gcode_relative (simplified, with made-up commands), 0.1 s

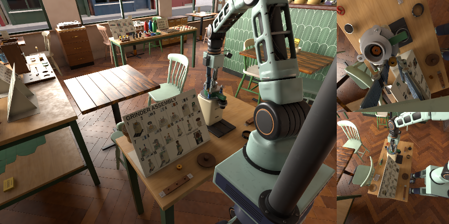R 486 -211 266, 0 1 -100, -98 19 0, 24. Base. Camera -136 486 734, 68 -46 -57, -58 -82 -3

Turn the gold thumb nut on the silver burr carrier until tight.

G91 G1 X0.0 Y0.4 Z0.0 A0.0 B0.0 C11.1 S39.2
